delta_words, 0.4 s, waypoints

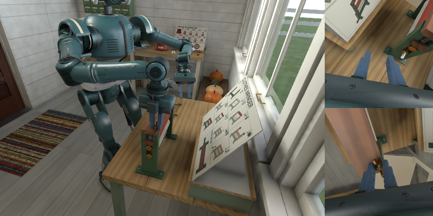R -5 395 536, 0 100 0, 94 0 -35, 16. L 139 446 873, 6 77 -64, -100 1 -9, 32. Base. Camera 1360, 2 51 86, 100 -4 0

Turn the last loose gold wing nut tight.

R right 0 cw 20 close 15 L right 0 B500500500
